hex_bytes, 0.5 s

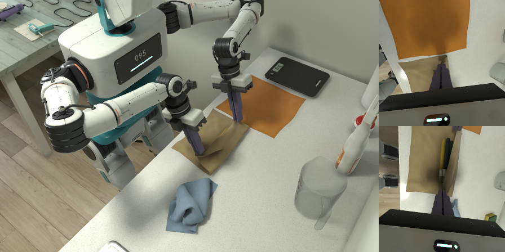R 7 865 692, 30 95 -12, 74 -31 -60, 2. L 146 872 836, 20 95 -25, 77 -31 -56, 2. Base. Camera 1837, -2 74 68, 100 3 0

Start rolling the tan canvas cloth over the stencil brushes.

7FD7267E47A67EE811FFF7F97437BE7B87FE7E8FFF800800800
